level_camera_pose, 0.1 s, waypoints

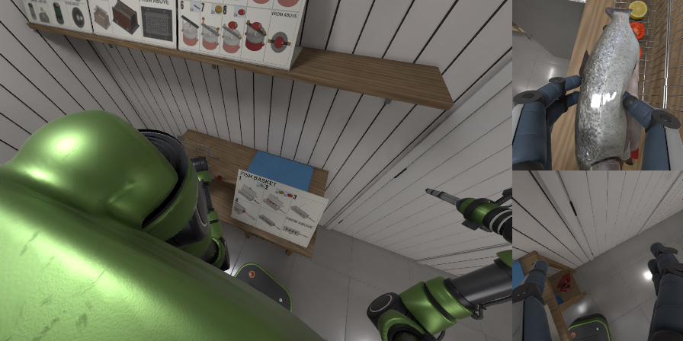R 614 490 206, 49 74 46, 68 0 -73, 126, tips 0 -75 146, 12 74 147, -12 74 147. L -341 754 497, -54 84 6, 24 8 97, 38, tips 0 27 144, 12 -28 146, -12 -27 146. Base. Camera 1822, 0 82 57, 100 0 0
R653623302549574546568500427126t500500500i500500500m500500500 L415688374446584506524508597038t500500500i500500500m500500500 B500500500

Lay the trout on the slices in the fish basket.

R653623301549574546568500427126 L400689387445583507524508597023t500486496i500513497m500512497
